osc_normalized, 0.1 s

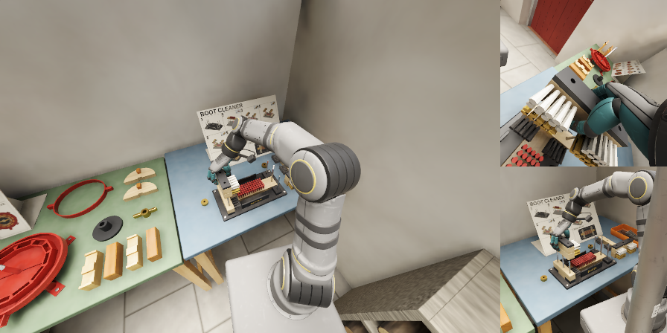R 418 154 164, -2 0 -100, -19 98 0, 24, tips 12 21 104, 19 57 105, 5 58 105. Base. Camera 17 140 658, 66 -16 -74, -23 -97 0

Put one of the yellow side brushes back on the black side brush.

[0.000, -0.002, -0.027, 0.000, 0.000, 0.000, 0.77, 0.000, 0.000, 0.000, 0.000, 0.000, 0.000, 0.000, 0.000, 0.000, 0.000, 0.000, 0.000]
